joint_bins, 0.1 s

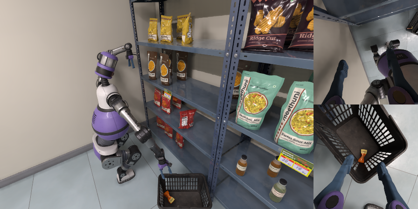R joints 22 69 -87 79 -147 39 138, 238 -608 338, 3 -38 -92, -100 -8 0, 62. L joints 159 35 -129 86 -39 105 -142, 410 260 1091, 0 0 -100, 0 -100 0, 100. Torso joints 10. Camera -188 -1311 1482, 43 77 -48, 85 -52 -8

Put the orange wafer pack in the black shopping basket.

128 132 129 134 128 130 128 159 128 128 128 128 128 128 128 255 128
